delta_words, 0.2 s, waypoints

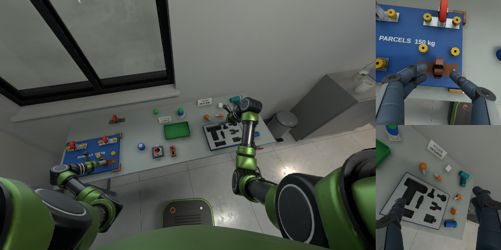R 258 718 534, 3 78 63, 66 -48 57, 126, tips 0 -75 146, 12 74 147, -12 74 147. L -566 886 288, -11 87 49, 97 0 22, 44, tips 0 31 145, 12 -30 147, -12 -30 146. Base. Camera 988, 0 84 54, 100 0 0

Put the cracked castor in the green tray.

R right 0 L left 2 down 20 away 7 tipaway 0 open 1t500500500i500500500m500500500 B500500500
